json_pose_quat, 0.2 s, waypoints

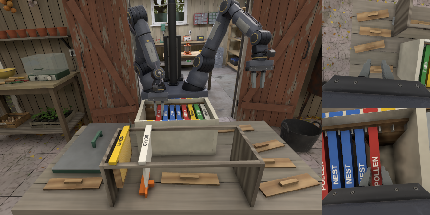R 374 -93 185, 34 0 -94, 0 -100 0, 25. L 406 409 342, 26 0 -97, 0 -100 0, 27. Base. Camera 1251 -23 639, -90 -6 -43, -4 100 -5
{"right": {"position": [0.374, -0.093, 0.185], "rotation": [0.000, 0.985, 0.001, 0.172], "gripper": 0.025}, "left": {"position": [0.406, 0.409, 0.342], "rotation": [0.001, -0.991, -0.002, -0.131], "gripper": 0.027}, "base": [0.000, 0.000, 0.000]}

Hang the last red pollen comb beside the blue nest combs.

{"right": {"position": [0.373, -0.093, 0.187], "rotation": [0.000, 0.985, 0.002, 0.174], "gripper": 0.029}, "left": {"rotation": [0.001, -0.991, -0.002, -0.133]}, "base": [0.001, 0.000, 0.000]}
